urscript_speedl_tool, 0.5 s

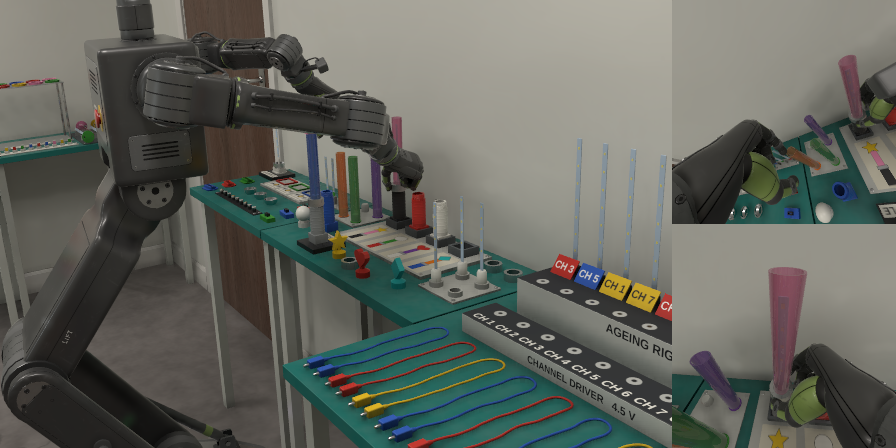R 120 492 1804, -16 82 54, 96 1 28, 17, tips 15 25 124, 15 70 125, 6 43 71, -10 40 63, -21 39 57. L -41 367 1875, 0 100 0, -71 0 -70, 20, tips 15 -22 124, 15 -72 125, 6 -43 74, -10 -40 66, -21 -39 59. Base. Camera 1352, -2 31 95, 100 6 0

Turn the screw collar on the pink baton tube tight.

speedl(in_tool([0.003, -0.001, 0.000, -0.32, 0.01, 0.45]), a=5) # right
rq_move(206) # right
set_thumb([-0.004, -0.028, 0.005]) # right
set_index([-0.002, 0.028, 0.006]) # right
set_middle([0.000, 0.001, 0.000]) # right
set_ring([0.000, 0.001, 0.000]) # right
set_little([-0.001, 0.000, -0.001]) # right
speedl(in_tool([-0.001, 0.000, 0.000, 0.00, 0.00, 0.00]), a=5) # left
rq_move(199) # left
set_thumb([0.000, 0.000, 0.000]) # left
set_index([0.000, 0.000, 0.000]) # left
set_middle([0.000, 0.000, 0.000]) # left
set_ring([0.000, 0.000, 0.000]) # left
set_little([0.000, 0.000, 0.000]) # left
set_base([0.000, 0.000, 0.000])
